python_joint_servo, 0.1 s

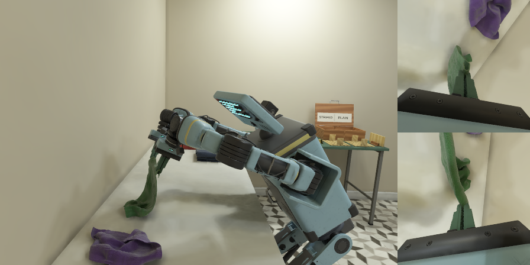R joints 140 32 -88 81 -86 79 -51, 653 -146 219, 37 22 -90, 90 15 41, 3. L joints 146 20 -95 85 -90 80 -16, 621 59 221, 43 -8 -90, 90 16 41, 3. Torso joints 312. Base. Camera 599 1206 597, -12 -98 -19, -99 12 3
right.servo_j([2.440, 0.559, -1.530, 1.417, -1.507, 1.382, -0.883])
right.gripper.move(0.003)
left.servo_j([2.555, 0.353, -1.656, 1.485, -1.568, 1.400, -0.283])
left.gripper.move(0.003)
torso.move(0.312)
base.move(0.000, 0.000, 0.000)

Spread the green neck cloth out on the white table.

right.servo_j([2.517, 0.562, -1.550, 1.438, -1.553, 1.337, -0.832])
right.gripper.move(0.001)
left.servo_j([2.610, 0.349, -1.650, 1.459, -1.617, 1.378, -0.339])
left.gripper.move(0.001)
torso.move(0.310)
